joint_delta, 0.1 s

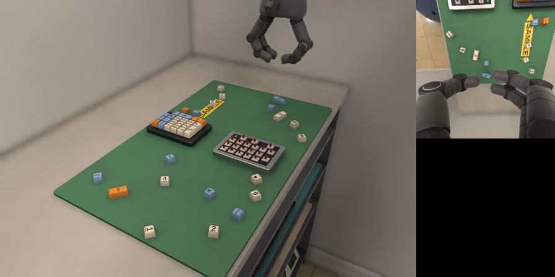R joints 113 39 -119 94 -75 16 119, 827 -299 145, 0 0 -100, 92 40 0, 20, tips 0 -22 159, 15 20 160, -15 20 160. Torso joints 695. Base. Camera 194 257 458, 73 -41 -55, -49 -87 -1

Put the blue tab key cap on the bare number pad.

R487502500499507491504501t500500500i500500500m500500500 B500500500
